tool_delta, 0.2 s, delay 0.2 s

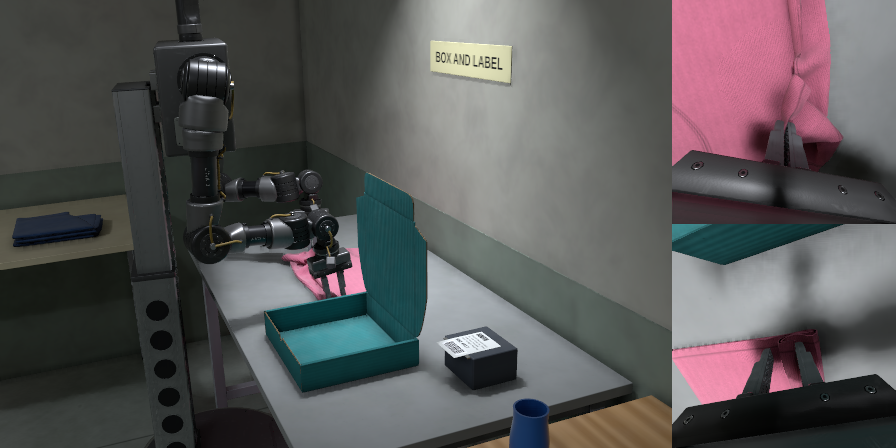R -34 761 1747, 13 99 5, -93 14 -35, 32. L -106 726 2039, -1 99 -14, -100 0 5, 4. Base. Camera 781, -1 30 95, 100 4 0

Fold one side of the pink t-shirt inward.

R500500501500500500500 L492487524494494508496 B500500500
